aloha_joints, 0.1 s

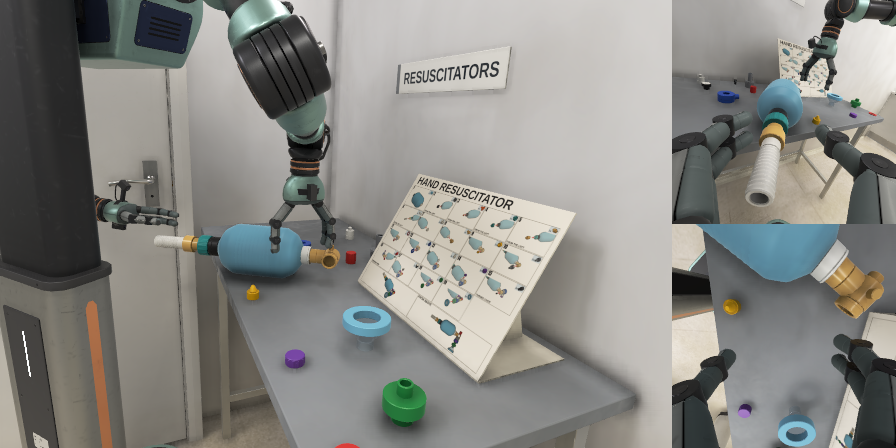R joints -44 44 130 31 -79 61, 210 -331 128, 0 2 -100, 83 -56 -1, 102, tips 0 -60 146, 12 59 147, -12 59 147. L joints -37 7 88 105 -73 -30, 201 63 121, 31 -95 -9, -93 -32 16, 66, tips 0 42 146, 12 -41 147, -12 -41 146. Torso joints 937. Base. Camera -530 -757 396, 88 41 -25, 44 -90 4
[-0.646, 0.130, 1.532, 1.837, -1.274, -0.527, 0.52, 0.000, 0.042, 0.146, 0.012, -0.041, 0.147, -0.012, -0.041, 0.146, -0.761, 0.761, 2.271, 0.548, -1.373, 1.065, 0.81, 0.000, -0.060, 0.146, 0.012, 0.059, 0.147, -0.012, 0.059, 0.147, 0.937, 0.000, 0.000, 0.000]

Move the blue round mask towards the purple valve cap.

[-0.611, 0.078, 1.567, 1.716, -1.272, -0.463, 0.52, 0.000, 0.042, 0.146, 0.012, -0.040, 0.147, -0.012, -0.040, 0.146, -0.762, 0.760, 2.272, 0.547, -1.373, 1.065, 0.82, 0.000, -0.061, 0.145, 0.012, 0.059, 0.146, -0.012, 0.060, 0.147, 0.937, 0.000, 0.000, 0.000]
